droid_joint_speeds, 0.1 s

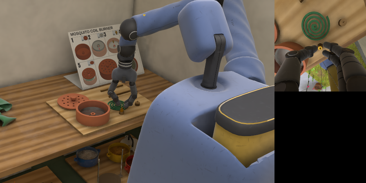R joints 123 36 -124 118 -66 17 -65, 680 -192 68, 0 0 -100, -62 -78 0, 15, tips 0 -20 177, 15 18 178, -15 18 178. Torso joints 553. Base. Camera -548 738 912, 69 -57 -45, -60 -80 9

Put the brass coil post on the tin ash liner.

[-0.10, 0.00, -0.02, 0.00, 0.04, -0.10, 0.00, 0.90, 0.000, 0.000, 0.000, 0.000, 0.000, 0.000, 0.000, 0.000, 0.000, 0.000, 0.000, 0.000, 0.00]
